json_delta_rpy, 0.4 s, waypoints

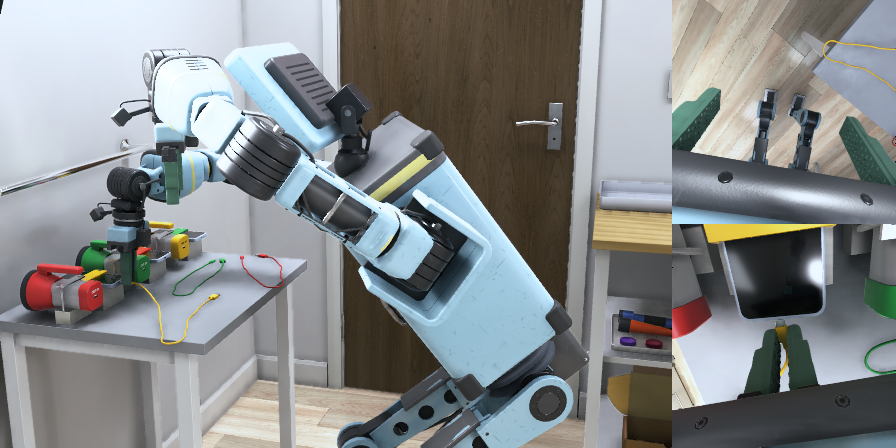R 626 -219 65, 7 3 -100, -31 -95 -6, 9. L 491 106 322, 0 0 -100, 0 -100 0, 110. Base. Camera 381 1585 621, -11 -96 -24, -99 12 -1

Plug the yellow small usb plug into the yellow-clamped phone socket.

{"right": {"position": {"x": 1.5, "y": -4.2, "z": -4.0}, "rotation": {"roll": -0.1, "pitch": -0.2, "yaw": -0.1}, "grip": 0.00}, "left": {"position": {"x": 0.5, "y": -0.3, "z": -0.3}}, "base": {"forward": 0.1, "left": -0.1, "turn_left": 0.0}}
